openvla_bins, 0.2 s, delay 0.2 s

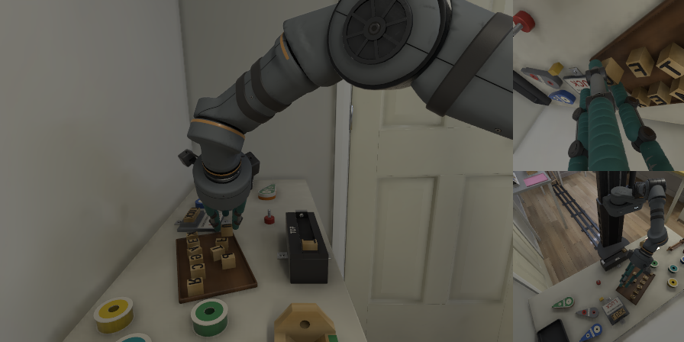R -68 110 653, -5 58 81, 12 81 -57, 30. Base. Camera 320, -4 -97 -25

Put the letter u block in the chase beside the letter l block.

134 123 122 123 100 119 50 128 128 128
